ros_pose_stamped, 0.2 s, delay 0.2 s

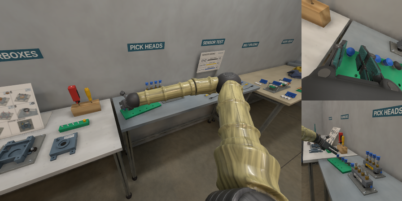R 806 -212 946, 80 4 -60, 5 -100 0, 37. Camera 127 -45 1424, 73 -41 -55, -50 -87 0
pose: {position: {x: 0.8057, y: -0.2125, z: 0.9462}, orientation: {x: -0.894, y: -0.022, z: -0.447, w: 0.011}}
gripper: {position: 0.0374}

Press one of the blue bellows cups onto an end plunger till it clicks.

pose: {position: {x: 0.8349, y: -0.2113, z: 0.9259}, orientation: {x: -0.894, y: -0.021, z: -0.447, w: 0.011}}
